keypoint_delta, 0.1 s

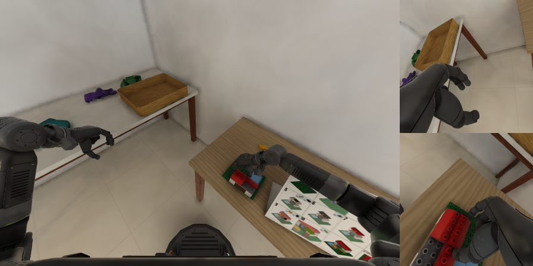R 217 651 326, 3 99 -15, -75 12 65, 45, tips 13 6 124, 14 87 125, 6 45 63, -10 43 56, -22 41 51. L -369 416 301, 0 100 1, -26 1 -97, 50, tips 15 -14 125, 24 -79 125, 6 -79 125, -10 -40 66, -22 -39 59. Base. Head 0 47. Camera 728, 0 73 68, 100 0 0

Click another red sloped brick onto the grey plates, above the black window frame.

R500500500503499497496500503t502497500i501502500m500498507r500498506l501498505 L500500500t500500500i500500500m500500500r500500500l500500499 B500500500
